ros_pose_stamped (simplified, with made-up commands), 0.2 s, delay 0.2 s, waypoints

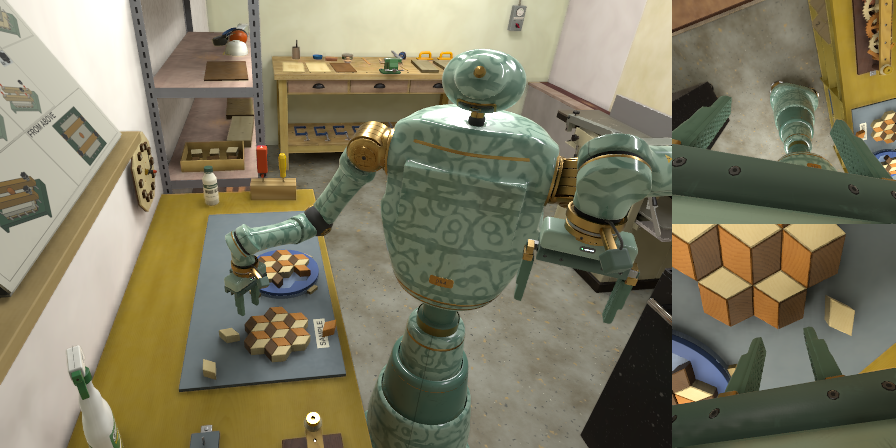R 275 -483 82, -1 0 -100, 97 -23 0, 43. L 481 200 502, 0 0 -100, 0 -100 0, 110. Base. Camera 1087 69 935, -80 -30 -52, -37 93 4
right_pose: {position: {x: 0.2753, y: -0.4829, z: 0.0819}, orientation: {x: -0.784, y: -0.621, z: 0.004, w: 0.000}}
right_gripper: {position: 0.0431}
left_pose: {position: {x: 0.4810, y: 0.1999, z: 0.5024}, orientation: {x: -1.000, y: 0.000, z: 0.001, w: 0.000}}
left_gripper: {position: 0.1100}
base: {forward: 0.0000, left: 0.0000, turn_left: 0.000}

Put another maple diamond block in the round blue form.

right_pose: {position: {x: 0.3301, y: -0.4819, z: 0.0825}, orientation: {x: -0.756, y: -0.655, z: -0.001, w: 0.001}}
left_pose: {position: {x: 0.4812, y: 0.2001, z: 0.5024}, orientation: {x: -1.000, y: 0.000, z: 0.000, w: 0.000}}
base: {forward: 0.0001, left: 0.0000, turn_left: 0.000}
